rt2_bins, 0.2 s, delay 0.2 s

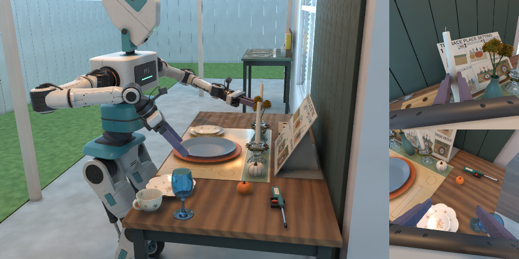R 470 -367 199, 52 33 -79, 53 -85 0, 128. L 612 311 189, 96 -18 -19, -19 -98 -1, 18. Base. Camera 1002 -1554 679, -36 88 -31, 93 37 -3

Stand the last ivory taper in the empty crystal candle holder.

0 128 128 128 128 128 128 0 127 128 128 128 128 128 255 128 128 128
